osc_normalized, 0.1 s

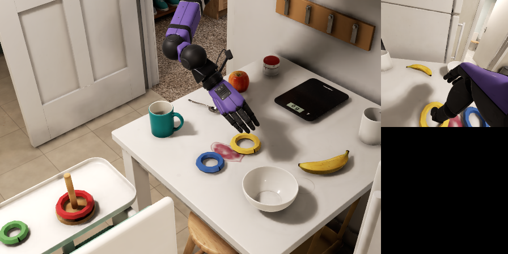R 90 -250 132, 50 -13 -86, -12 -99 8, 74, tips 15 3 122, 21 92 122, 4 92 123, -13 93 119, -28 93 103. Base. Camera -572 -1203 1001, 35 71 -62, 88 -46 -3

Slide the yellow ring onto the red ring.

[-0.003, 0.016, -0.025, 0.000, 0.000, 0.000, -0.64, 0.000, -0.017, -0.001, 0.000, 0.018, -0.004, -0.001, 0.018, -0.001, -0.002, 0.017, 0.002, 0.000, 0.012, -0.007, 0.000, 0.000, 0.000]
